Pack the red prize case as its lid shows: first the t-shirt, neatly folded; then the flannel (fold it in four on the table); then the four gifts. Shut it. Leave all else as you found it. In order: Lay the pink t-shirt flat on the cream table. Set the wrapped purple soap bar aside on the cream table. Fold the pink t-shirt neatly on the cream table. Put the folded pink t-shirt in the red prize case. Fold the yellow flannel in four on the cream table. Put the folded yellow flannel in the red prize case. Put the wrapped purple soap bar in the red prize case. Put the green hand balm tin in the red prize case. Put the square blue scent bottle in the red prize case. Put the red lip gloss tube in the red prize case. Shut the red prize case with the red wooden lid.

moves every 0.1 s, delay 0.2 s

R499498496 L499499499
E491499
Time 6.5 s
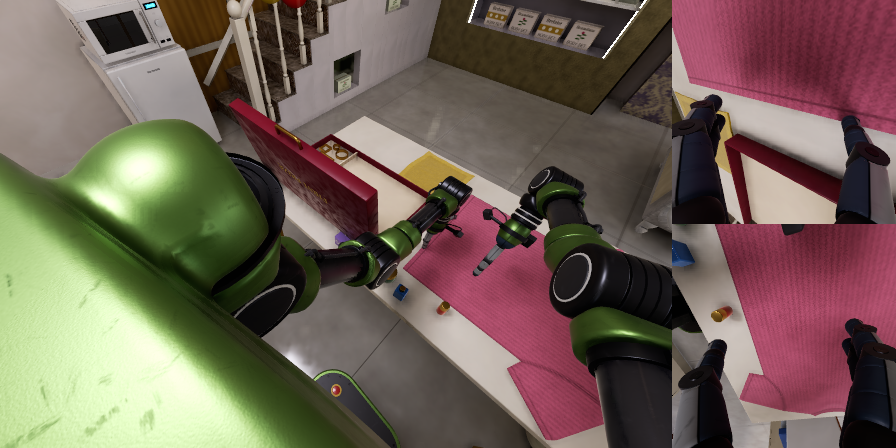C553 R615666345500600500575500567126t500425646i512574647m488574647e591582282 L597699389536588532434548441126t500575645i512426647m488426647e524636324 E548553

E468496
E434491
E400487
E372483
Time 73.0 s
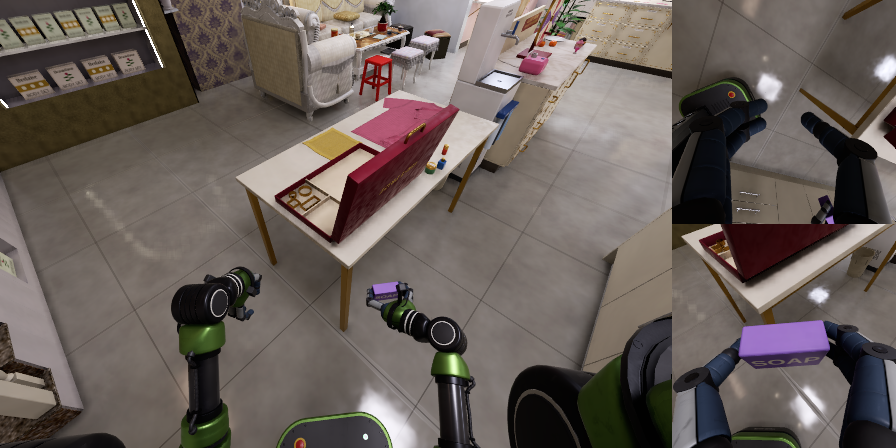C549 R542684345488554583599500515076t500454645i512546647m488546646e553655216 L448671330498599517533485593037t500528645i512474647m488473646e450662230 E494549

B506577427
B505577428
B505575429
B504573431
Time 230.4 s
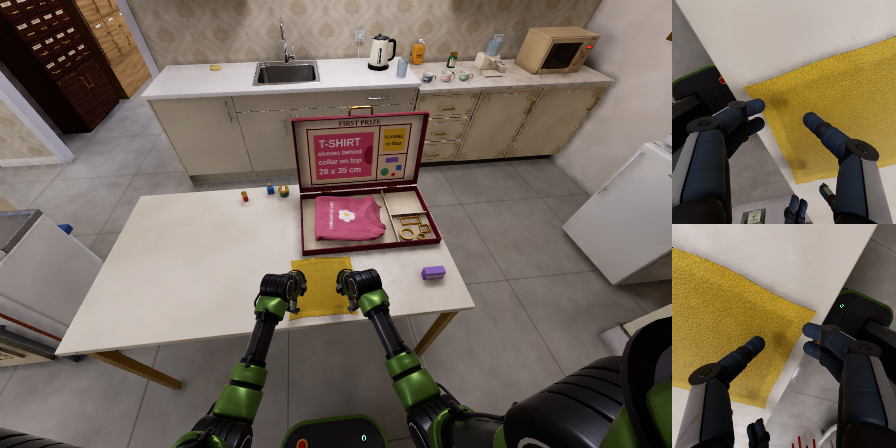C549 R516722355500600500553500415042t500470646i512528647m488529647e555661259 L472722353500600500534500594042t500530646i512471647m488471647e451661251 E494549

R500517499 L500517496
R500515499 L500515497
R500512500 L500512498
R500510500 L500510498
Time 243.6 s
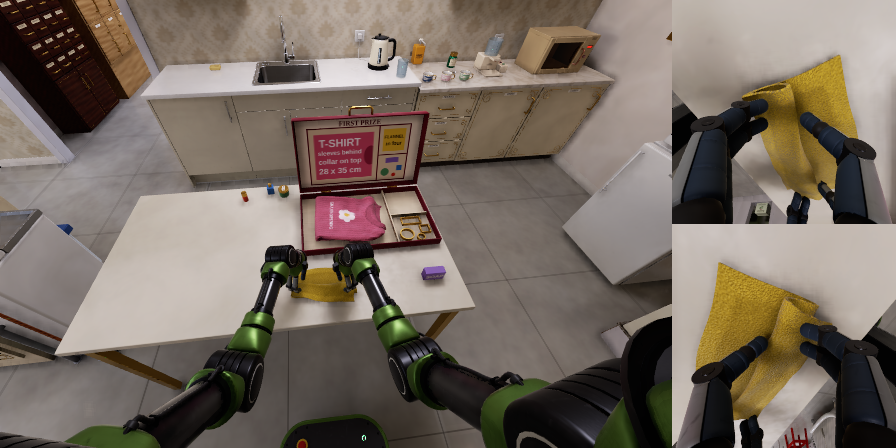C549 R513727374501599489556490418035t500473645i512526647m488525647e548654284 L471727374501599490537509592035t500526645i512474647m488475647e454653279 E494549

R500501511508500500500 L499501508508500500500
R500501511507500501500 L499500508508500500500
R500500510507500501500 L498500508508500501500
R501500510507500501500 L498500508507500501500
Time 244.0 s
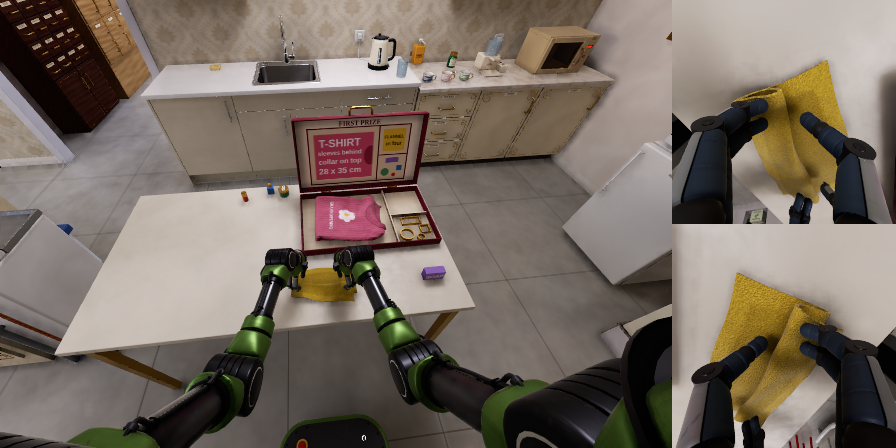C549 R513727378501600497556497417035t500473645i512526647m488525647e548655283 L470727376500600497537503593035t500526645i512474647m488475647e454653277 E494549

R501500510507500500500 L498500508507500501500
R501500510506500500500 L499500508506500501500
R501500510505500500500 L499500508505500500500
R500499510505500501500 L499499508505500500500
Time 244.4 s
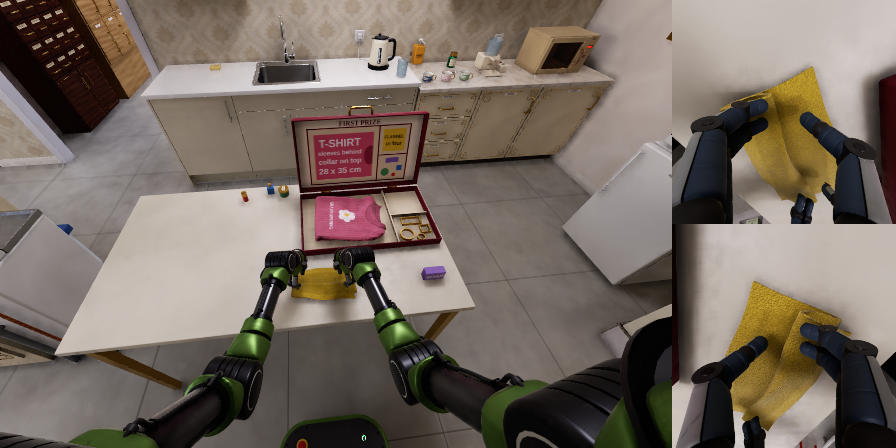C549 R513728382500600505556504417035t500473645i512526647m488525647e548655283 L470728380500600505537495593035t500526645i512474647m488475647e454654276 E494549

R500499510505500501500 L498498508505500500500
R500498510505500501500 L498498508505500501500
R501498509505500500500 L498499508505500501500
R501499509505500500500 L499499508505500501500
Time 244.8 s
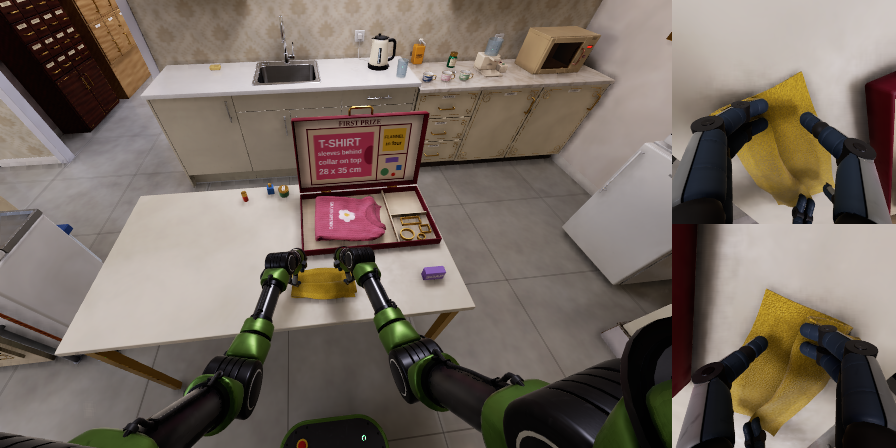C549 R513728385499600509556508418035t500473645i512526647m488525647e548655284 L469728382499600510537491592035t500526645i512474647m488475647e454654276 E494549

R501499509505500500500 L499499509505500500500
R500499509505500501500 L499499509505500500500
R500499510 L499498509
R500499510503500500500 L499498509503500500500
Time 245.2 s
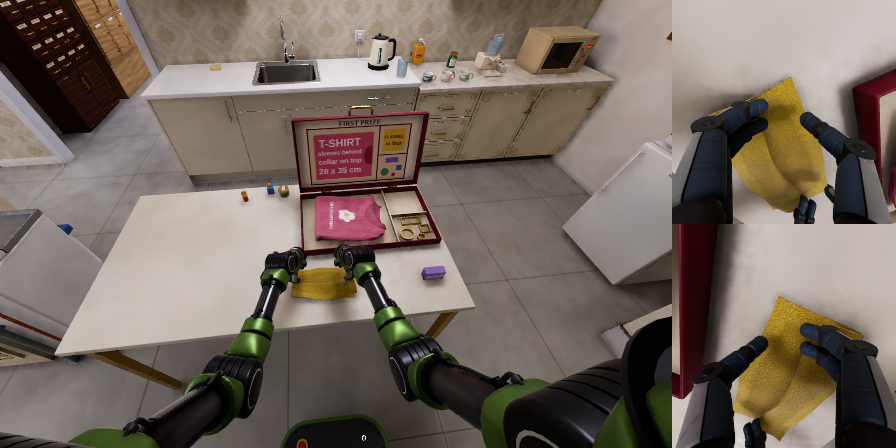C549 R513728388499599514556512418035t500473645i512526647m488525647e548654285 L469728385499599515537487592035t500526645i512474647m488475647e454654277 E494549

R500499510502500500500 L498498509
R500499510502500500500 L498499509
R499498510 L498499509501500500500
R500499510502500500500 L499499509502500500500
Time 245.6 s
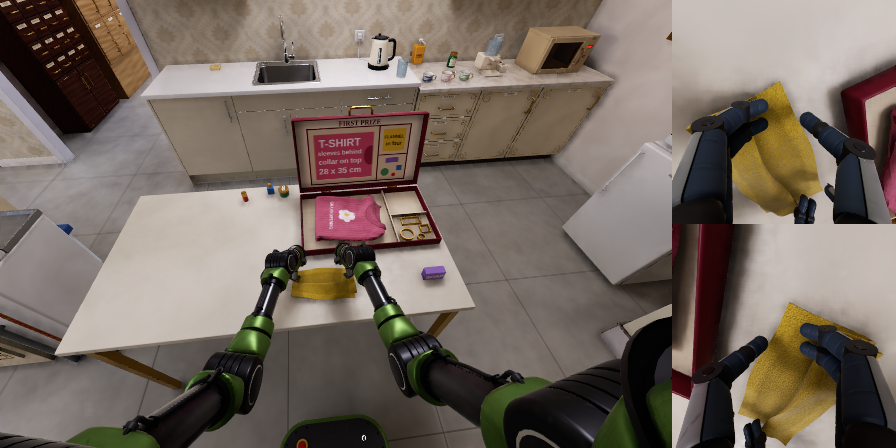C549 R513728391499598518556515419035t500473645i512526647m488525647e548653287 L468727388499598518537484591035t500526645i512474647m488475647e454653278 E494549

R500499510 L499499510
R500499510 L498499510
R499498510501500500500 L498499509501500501500
R499499510501500500500 L498499509
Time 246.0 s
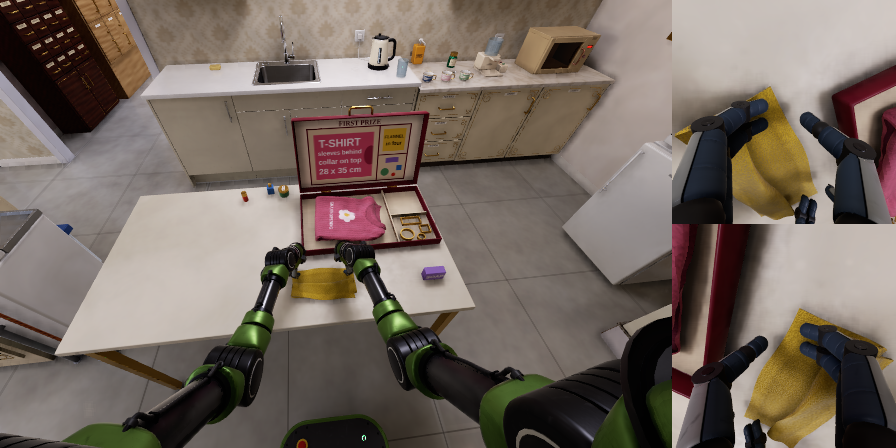C549 R513728395499598519556517419035t500473645i512526647m488525647e547652289 L468727391499598520537482591035t500526645i512474647m488475647e454651281 E494549

L499499506501500500500
R500499504501500500500 L499499503501500500500
hold
hold
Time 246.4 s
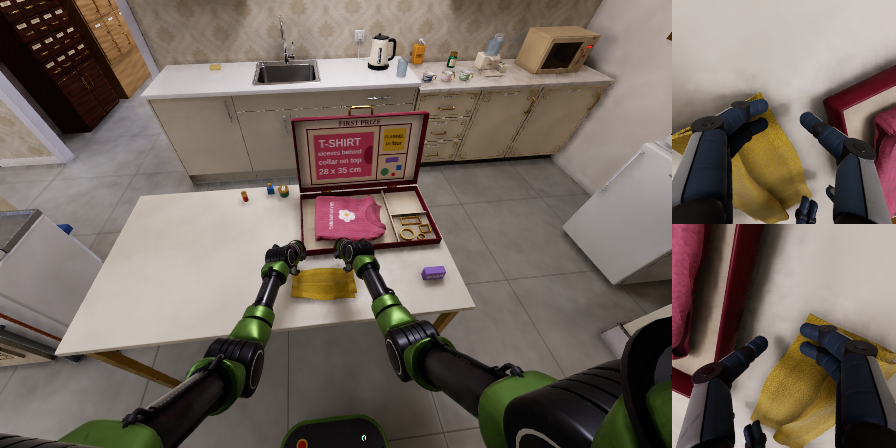C549 R513728398499598520556517419035t500473645i512526647m488525647e547650293 L467727394498598520537482591035t500526645i512474647m488475647e454650284 E494549

hold
hold
R500494498501500500500t500491500i500508500m500509500 L501494499501500500500t500508500i500492500m500491500
R500488497502499500500t500483500i500517500m500518500 L501488498502500500500t500517500i500484500m500483500
R500484496503499500500t500476500i500524500m500525500 L501484496503501500500t500524500i500476500m500476500
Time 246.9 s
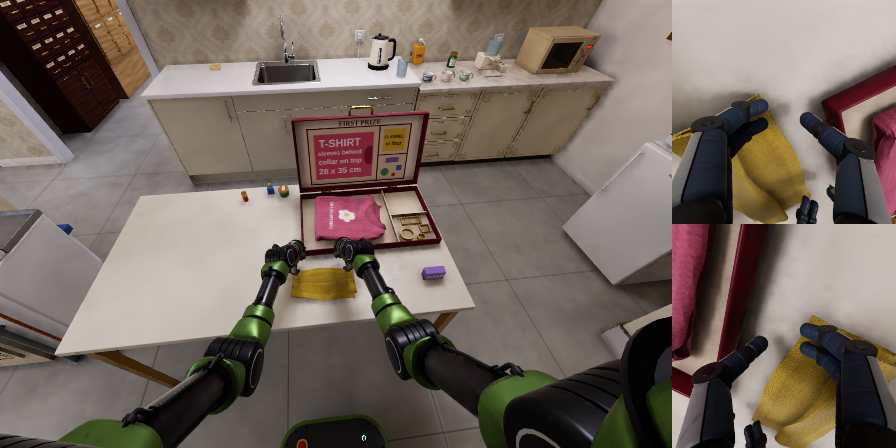C549 R513727399499598521556518419035t500473645i512526647m488525647e547650293 L467727395498598521537481591035t500527645i512474647m488475647e454650284 E494549

R501482494503499500500t500480500i500521500m500521500 L500483494503501501500t500521500i500479500m500479500
R501483493503499500500t500487500 L500483492503501501500
R501485492503499500500 L501485492503501501500
R500487491503499500500 L501487490
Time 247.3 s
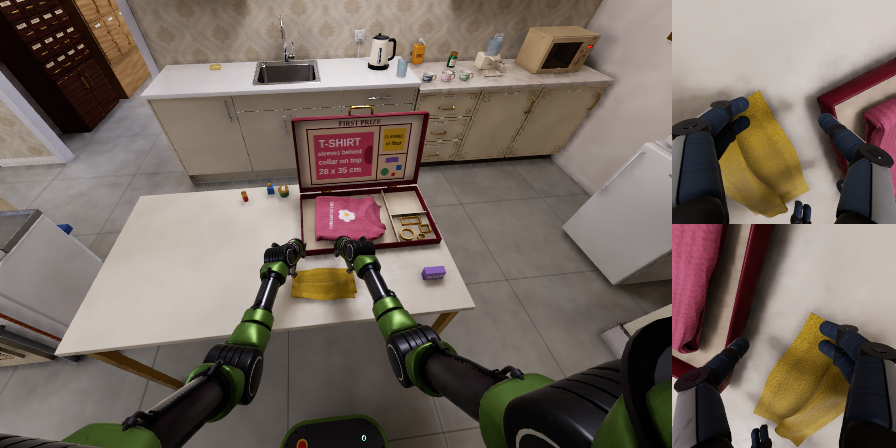C549 R513723398498597523557520420082t500450646i512549647m488549647e547652290 L467723394498597524538479590082t500550646i512451647m488452647e454651281 E494549

R501490489503499500500 L501489490503501500500
R501492488m500501500 L501492488503501500500
R501494485503499500500 L502494486503501500500
R500496478503499500500 L505496479503501501500
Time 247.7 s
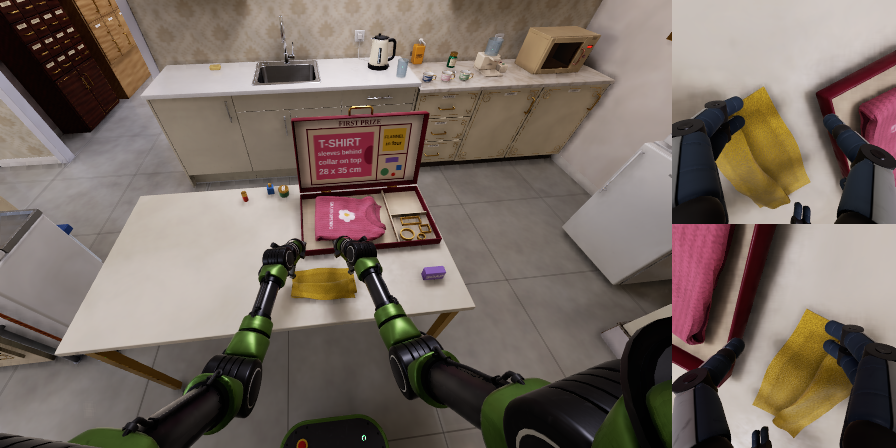C549 R513720395498596526558523421089t500446646i512552647m488552647e548654285 L468719391498596526539477589089t500554646i512448647m488448647e453654277 E494549

R499497469503499500500 L509497472503501501500
R498498458503499500500 L514498463503501501500
R497498450 L517498456
R496499445502499500500 L519499453
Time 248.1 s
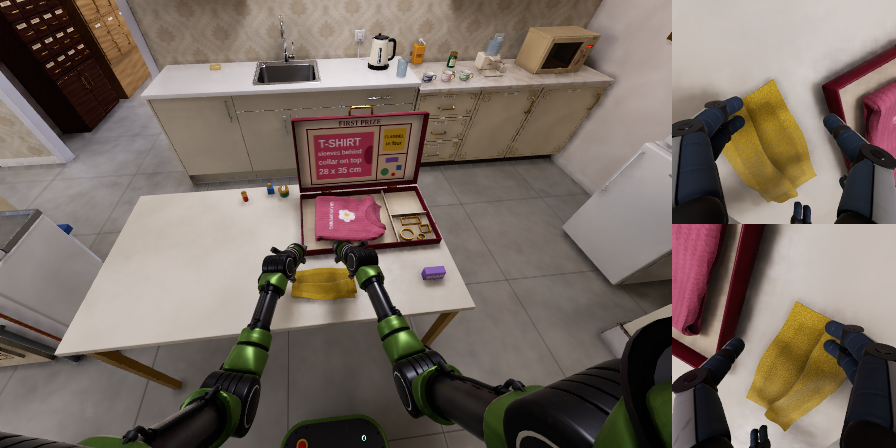C549 R513719389498596529558525423089t500446646i512552647m488552647e550657278 L469718385497596529540474588089t500554646i512448647m488448647e453656270 E494549

R495499445 L519499452501500500500
R496499451 L518499458
R496499460 L515499465
R498500472 L511500476
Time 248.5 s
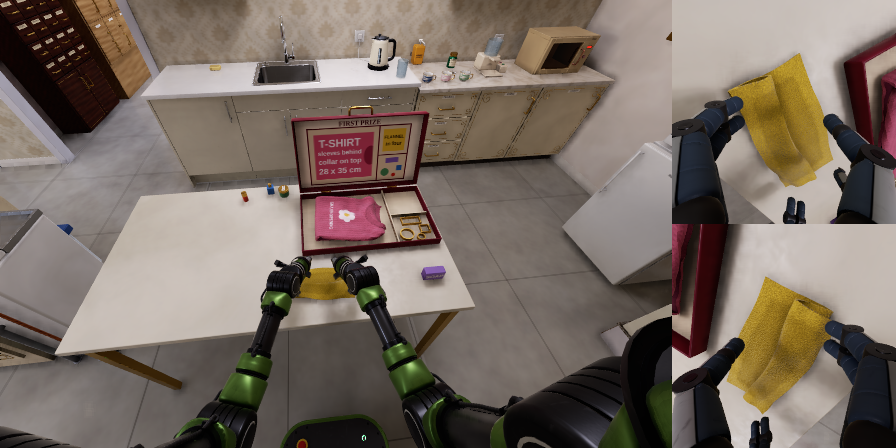C549 R512718374497595531559526424089t500446646i512552647m488553647e554661264 L475718372497595531541473587089t500554646i512448647m488448647e453660257 E494549

R499501483 L506502486
R499503492 L503504493
R500506496 L501506497
R500509498 L500509498
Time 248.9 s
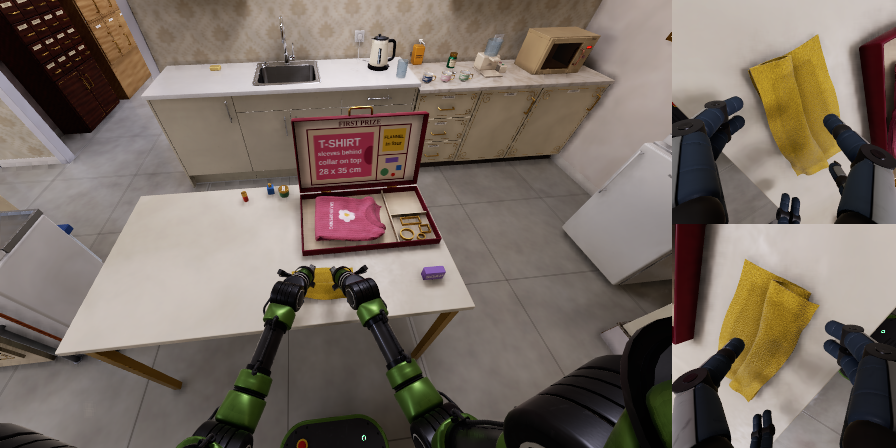C549 R511718365497595531559526424089t500446646i512552647m488553647e557662255 L478718365497595531540473587089t500554646i512448647m488448647e452661249 E494549

R500512499 L500512498
R500514499 L500514499
R500516499 L500516499
R500518499 L500518499
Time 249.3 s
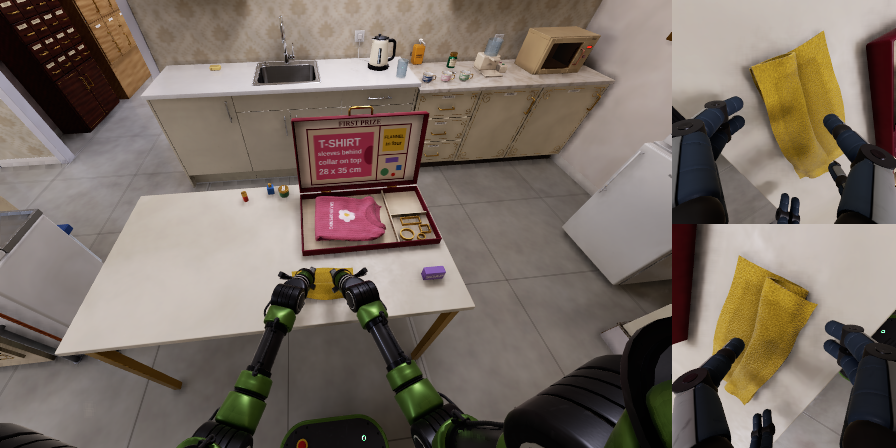C549 R511721365497595531559526424089t500446646i512552647m488553647e557662255 L478721365497595531540473587089t500554646i512448647m488448647e452661249 E494549

R500518499 L500518499
R500514499 L500514499
hold
hold
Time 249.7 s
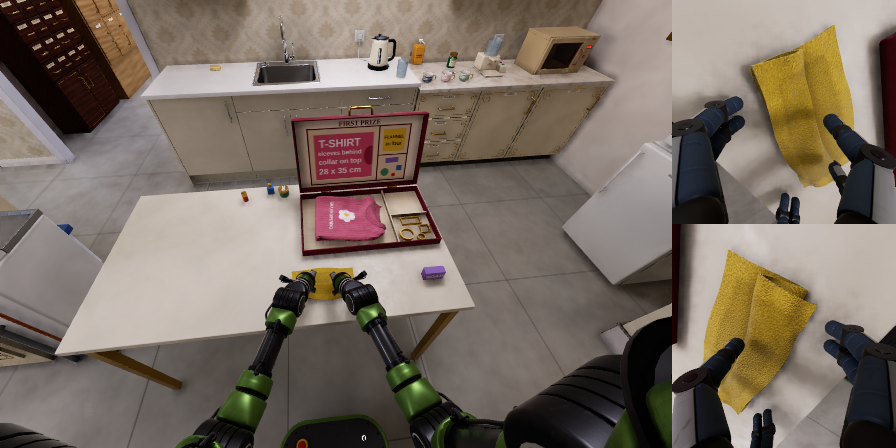C549 R511727365497595531559526424089t500446646i512552647m488553647e556662256 L478727365497595531540473587089t500554646i512448647m488448647e452661249 E494549

hold
hold
R500500503 L500499503
R500500507 L499499507
R499499510 L499499510
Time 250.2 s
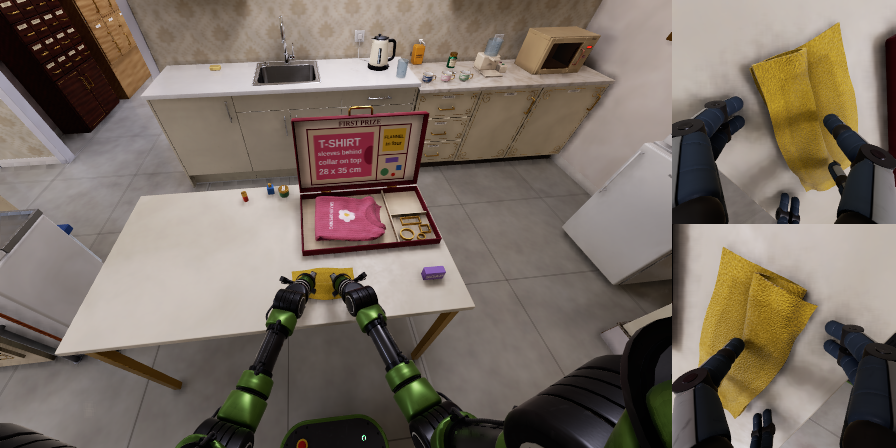C549 R511728365497595531559526424089t500446646i512552647m488553647e556662256 L478728365497595531540473587089t500554646i512448647m488448647e452661250 E494549

R499499512 L499500511
R499499511 L499499511
R499500510 L499499511
R499499510 L499499510
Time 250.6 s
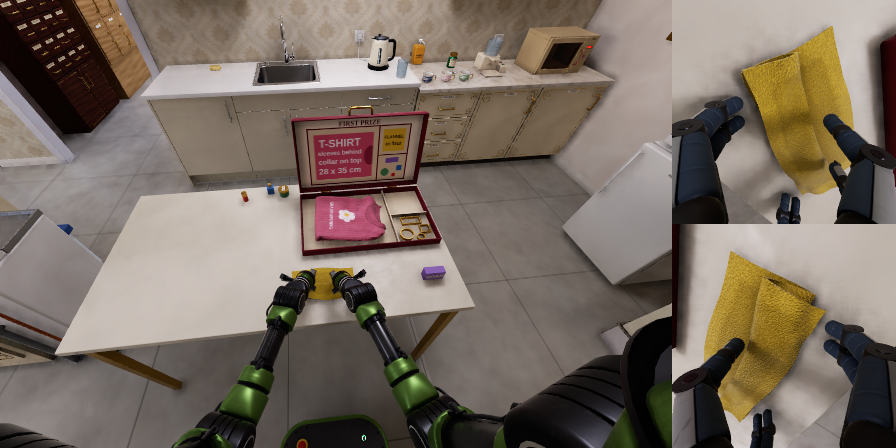C549 R511728368497595531559526424089t500446646i512552647m488553647e555662258 L478728368497595531540473587089t500554646i512448647m488448647e453661252 E494549

R499498510 L499498509
R499497509 L499497509
R499496508 L499496508
R499495508 L499496508
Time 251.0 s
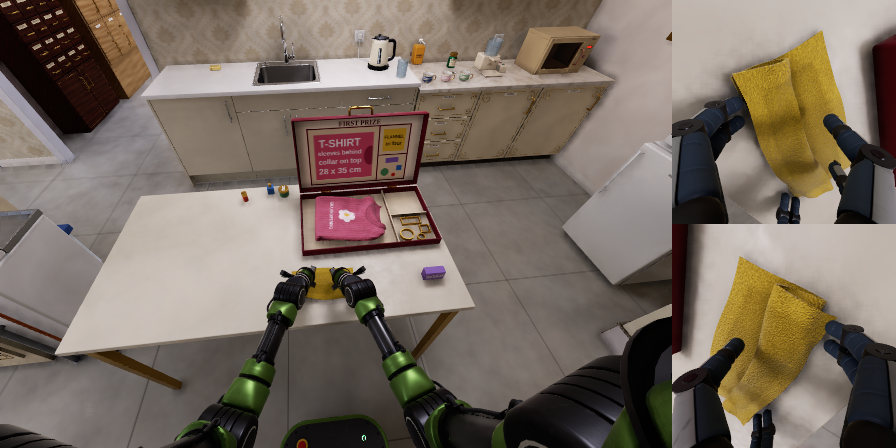C549 R511728371497595531559526424089t500446646i512552647m488553647e554661262 L477728371497595531540473587089t500554646i512448647m488448647e453660256 E494549

R499495508 L499495508
R499496508 L499495509
R499496509 L499496510
R499497511 L499497511
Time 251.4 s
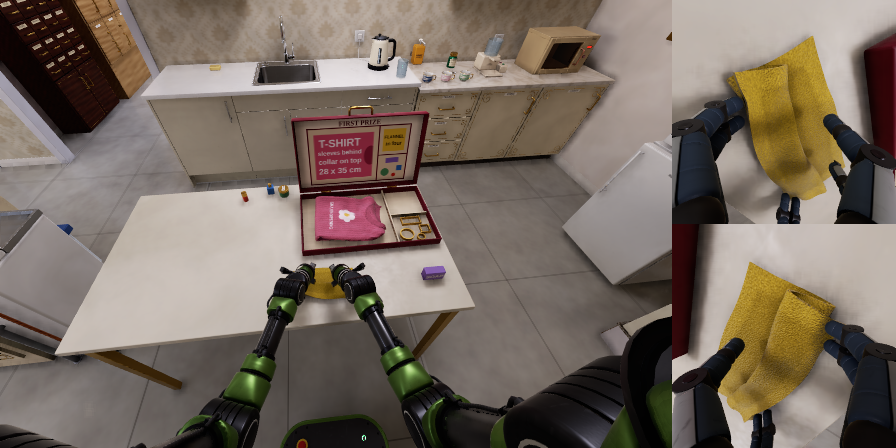C549 R511727374497595531559526424089t500446646i512552647m488553647e553661264 L477727374497595531540473587089t500554646i512448647m488448647e454660258 E494549

R499497512 L499497511
R499497513 L499497513
R499497513 L499497513
R499497514 L499497514
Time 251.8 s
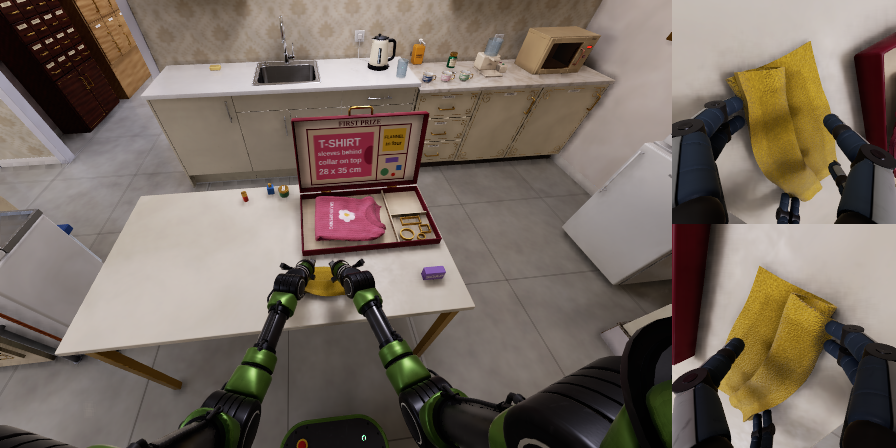C549 R510726377497595531559526424089t500446646i512552647m488553647e552660267 L477726377497595531540473587089t500554646i512448647m488448647e454659261 E494549

R499497514 L499497514
hold
hold
hold
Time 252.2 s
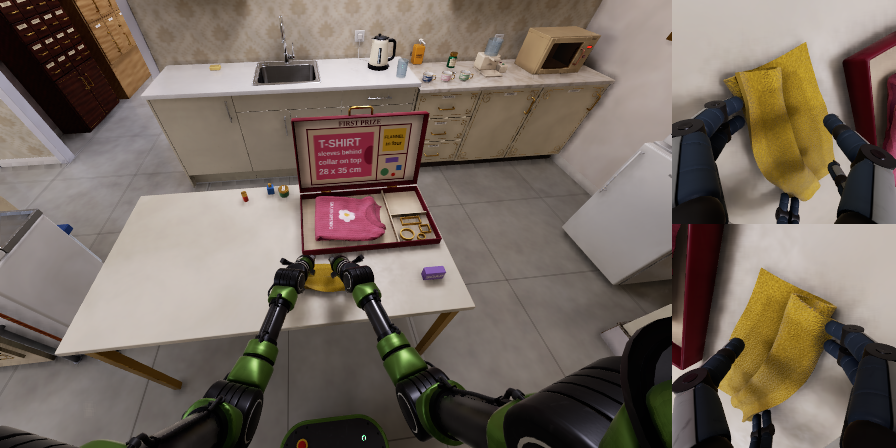C549 R510726381497595531559526424089t500446646i512553647m488553647e551659271 L477726381497595531540473587089t500554646i512448647m488448647e455658265 E494549

L500499500
hold
hold
R500498499t500504500i500496500m500496500 L500497499t500496500i500503500m500503500
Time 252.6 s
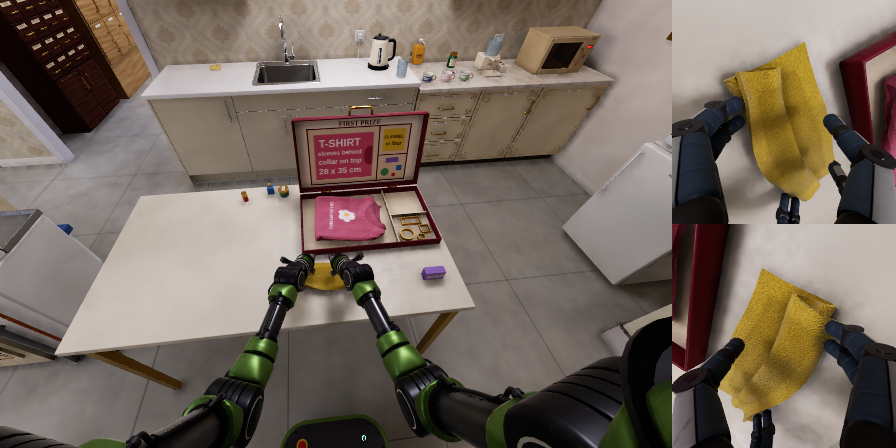C549 R510726382497595531559526424089t500446646i512553647m488553647e551659272 L476725382497595531540473587089t500554646i512448647m488448647e455657267 E494549

R500496498t500511500i500488500m500489500 L500495498t500488500i500511500m500511500
R500493498t500511500m500489500 L500493497500501500500
R500493496500499500500t500511500i500488500m500488500 L500493496500502500500t500488500i500511500m500511500
R500492496499495499500t500511500i500488500m500488500 L500493496499506501500t500488500i500512500m500512500
R500493496498492499500t500512500i500488500m500488500 L500493496498509501500t500488500i500512500m500512500
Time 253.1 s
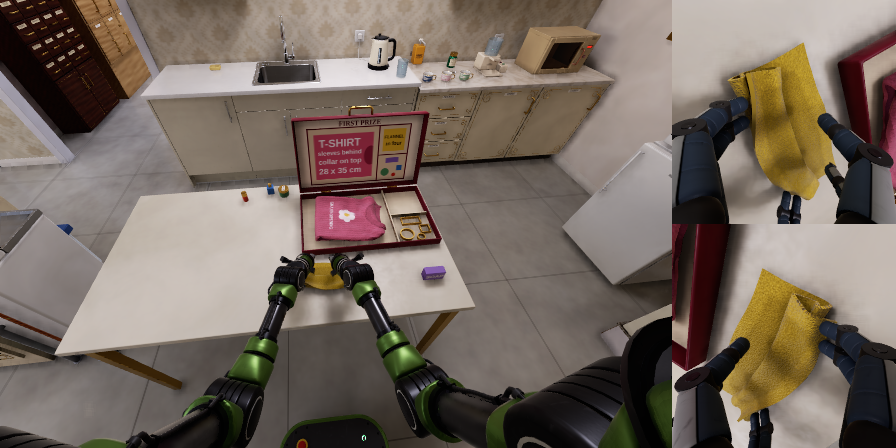C549 R510725382497595531559526424070t500456646i512543647m488543647e551659271 L476724382497595531541473587070t500543646i512457647m488457647e455658266 E494549

R500493497497488498500t500503500i500498500m500498500 L500493496496513502500t500497499i500502499m500502499
R500493497496485498500t500513497i500490498m500490498 L500493496495515502500t500487497i500510498m500510498
R500493497495483497500t500503499i500498499m500498499 L501493496495518502500t500498500i500502500m500502500
R501494496495481497500t500513497i500490498m500490498 L501494496495520503500t500488498i500510499m500510499
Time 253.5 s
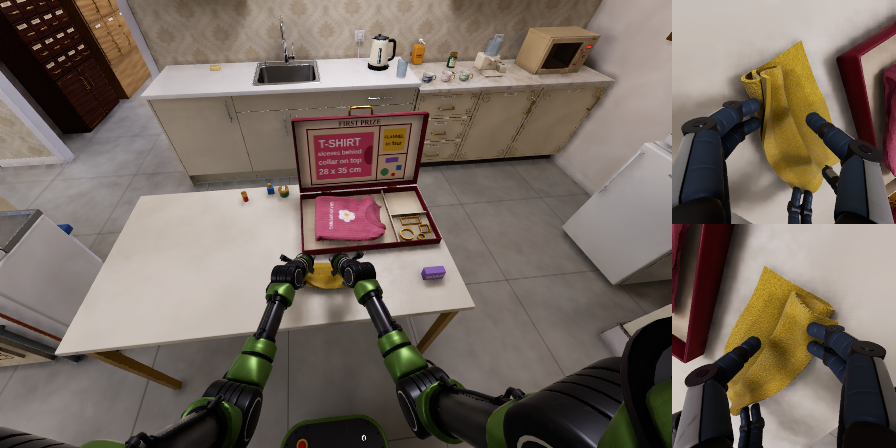C549 R510723381497596529564525427050t500466646i512533647m488533647e551659271 L476723381498596530547475584049t500533646i512467647m488467647e454658266 E494549

R500494496494480496500t500498501i500500501m500500501 L500495496494522503500t500503502i500501501m500501501
R500495496494479496500t500505500i500496500m500496500 L500495496494523503500t500503501
R501495496494478496500t500495502i500503501m500502501 L500495496493524503500
R502496495494478496500 L499495497493524503500
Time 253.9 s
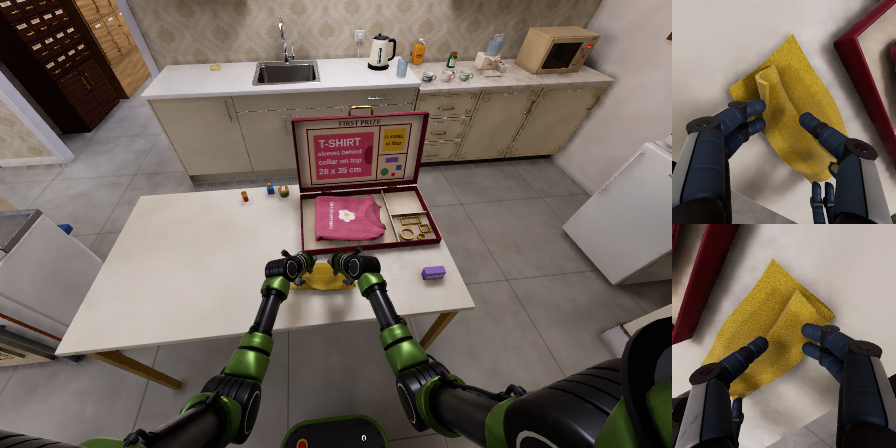C549 R510721380495597523577519439035t500475644i512526645m488527645e551658274 L477721380501597524563481575035t500525644i512473646m488473646e453657268 E494549

R502496495494477496500 L499496496493524503500m500499500
R503496495493477496500 L498496496493524503500
R504496495493477496500m500501500 L497496495493524503500
R505496495493478496500 L496496495493524503500
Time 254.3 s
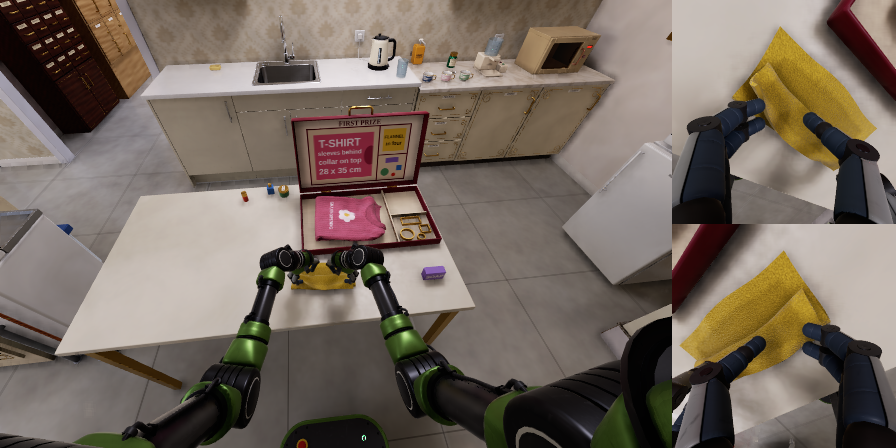C549 R510720379495599516590511457041t500470646i512529646m488528646e551657279 L476720379502599517581488558042t500530646i512471647m488472647e453655274 E494549

R505497495494479496500 L495497494493523503500
R506497494494480496500 L494497494494522503500
R506497494495481497500 L493498494494520502500
R507498493495483497500 L493498494495518502500
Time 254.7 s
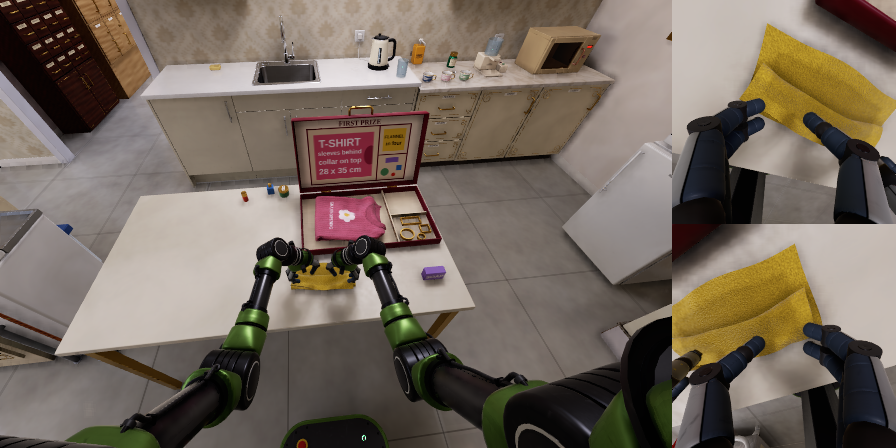C549 R512720377496600508598505479042t500470646i512529646m488529646e551654285 L475719377502600509593494537042t500530646i512471647m488471647e452652280 E494549

R507497493496485498500 L493497494495516502500
R507498493496487498500 L493498493496514502500
R506498495497491498500 L495498495497510501500
hold
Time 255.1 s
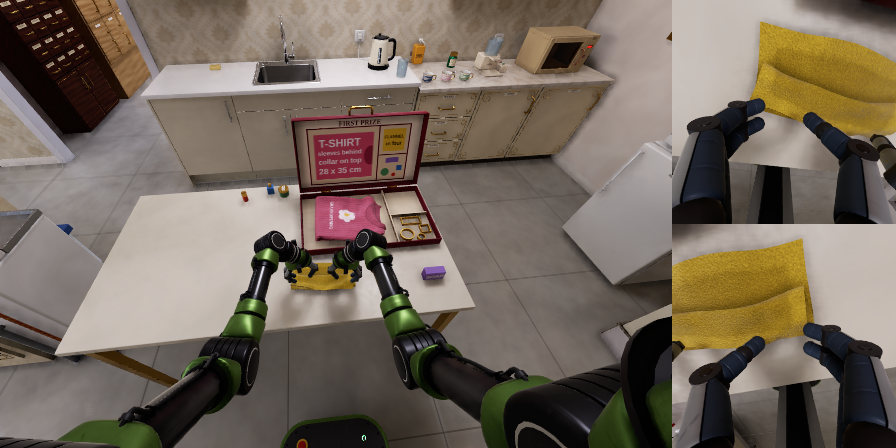C549 R514719375499600503600501497042t500470646i512529646m488529646e550652289 L473719376501600503598498518042t500530646i512471647m488471647e451649285 E494549

R502499498
L499499498
hold
hold
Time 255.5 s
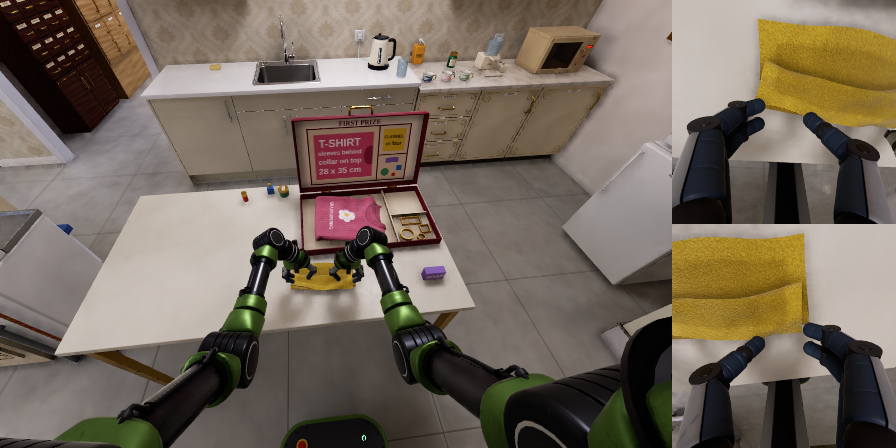C549 R515719374500600500600500505042t500470646i512529646m488529646e550652291 L472719375501600501600499509042t500530646i512471647m488471647e451648287 E494549

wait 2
B503500500
B513500500
B526500500
B536499500
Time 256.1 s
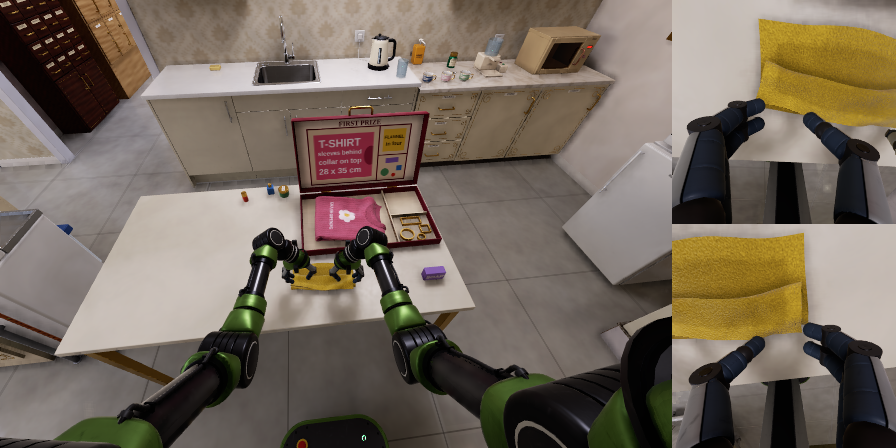C549 R515719375500600500600500505042t500470646i512529646m488529646e550652291 L472719375501600501600499509042t500530646i512471647m488471647e451648287 E494549

B539499500
B536500500
B527500500
B513500500
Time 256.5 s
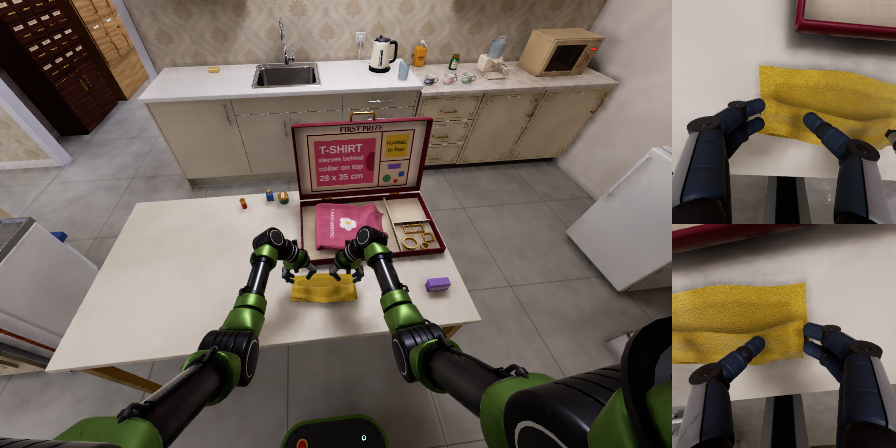C549 R515719374500600500600500505042t500470646i512529646m488529646e550651289 L472719375501600500600499509042t500530646i512471647m488471647e451648285 E494549

hold
hold
hold
hold
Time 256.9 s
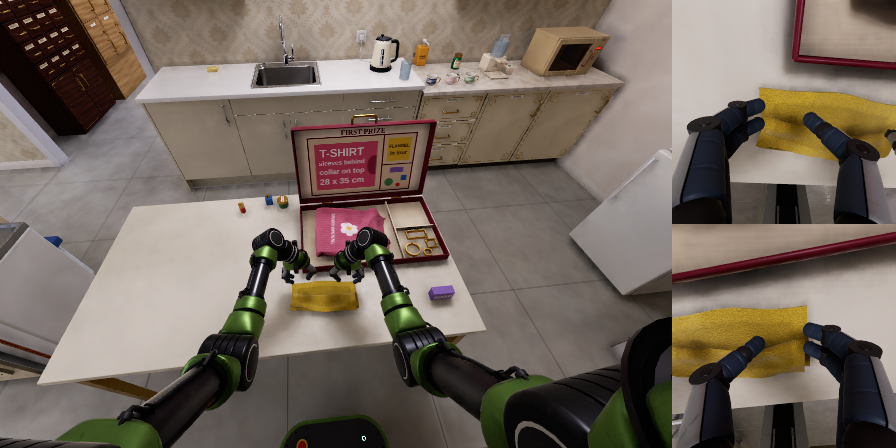C549 R515719373500600500600500505042t500470646i512529646m488529646e551652289 L472719373501600500600499509042t500530646i512471647m488471647e451649285 E494549

hold
hold
hold
hold
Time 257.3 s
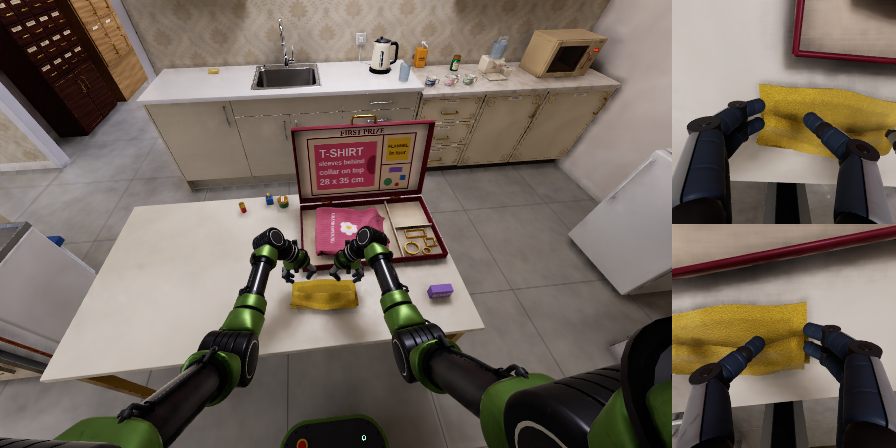C549 R515719375500600500600500505042t500470646i512529646m488529646e550651291 L472719375501600500600499509042t500530646i512471647m488471647e451648287 E494549

hold
hold
hold
hold
